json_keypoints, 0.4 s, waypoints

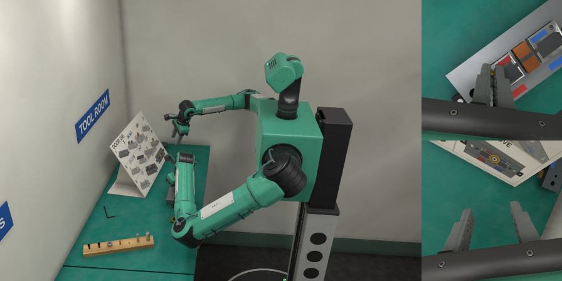R 549 -485 153, 33 -16 -93, 50 -80 32, 48. L 502 -167 57, 28 -27 -92, -70 -71 0, 5. Base. Camera 247 1253 1071, 6 -88 -46, -100 -8 3
{"right": {"points": [509.6, -465.2, 265.1, 531.9, -457.4, 142.5, 566.1, -512.3, 164.3]}, "left": {"points": [468.9, -134.2, 167.6, 493.3, -175.7, 57.0, 510.6, -158.1, 56.9]}, "base": [0.0, 0.0, 0.000]}

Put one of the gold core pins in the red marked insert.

{"right": {"points": [509.4, -464.5, 265.1, 531.6, -457.0, 142.5, 566.0, -511.8, 164.5]}, "left": {"points": [468.8, -134.0, 167.7, 488.1, -181.1, 57.2, 515.9, -152.7, 57.1]}, "base": [0.2, 0.0, 0.000]}
